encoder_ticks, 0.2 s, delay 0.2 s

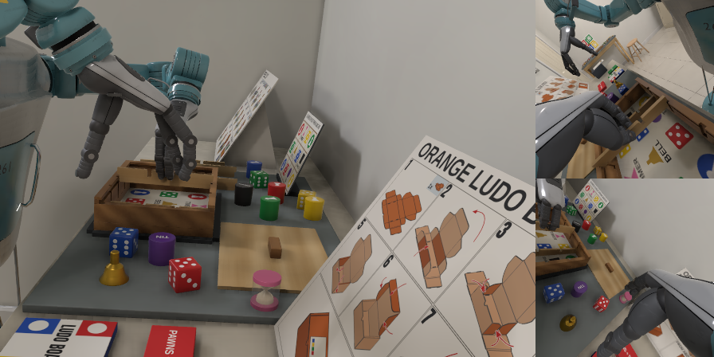R joints 104 84 -50 128 96 -85 26, 455 -321 184, 0 0 -100, 94 34 0, 96, tips 15 -12 123, 21 106 124, 4 106 125. L joints 108 31 -78 110 105 -64 -15, 457 1 95, -2 -2 -100, 6 100 -2, 1, tips 16 -40 124, 21 -56 125, 4 -55 125. Torso joints 130. Base. Camera 557 -915 347, 10 96 -26, 99 -8 10
3228,3000,1479,3502,3138,1081,2349,96,15,-12,123,21,106,124,4,106,125,3280,2399,1157,3295,3243,1316,1874,1,16,-40,124,21,-56,125,4,-55,125,130,0,0,2048

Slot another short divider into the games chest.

3228,3001,1479,3502,3138,1081,2349,96,15,-12,123,21,106,124,4,106,125,3272,2404,1155,3299,3238,1320,1869,0,18,-54,119,20,-46,122,4,-51,123,130,0,0,2048
